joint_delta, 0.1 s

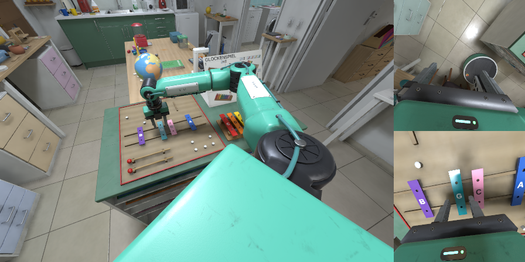R joints 84 51 -92 100 -95 84 74, 593 -288 60, 0 0 -100, -42 -91 1, 46. L joints -6 115 19 114 117 -91 29, 442 446 318, 0 0 -100, 0 -100 0, 110. Torso joints 563. Base. Head -46 48. Camera 109 -56 573, 46 -48 -75, -72 -69 0

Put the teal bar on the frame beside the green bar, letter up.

R488497492494490483499500 L497495494507492508503500 T509 B500500500
